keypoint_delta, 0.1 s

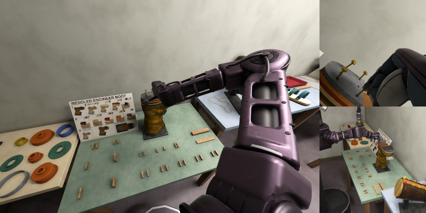R -29 320 484, -14 85 51, -22 -53 82, 0, tips 18 37 67, 15 39 104, 5 37 63, -9 34 56, -19 32 50. Base. Camera 681, 0 65 76, 100 0 0

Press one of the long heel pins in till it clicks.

R500503502501501499501501499t500500501i500501500m500500500r500500500l500500500 B500500500
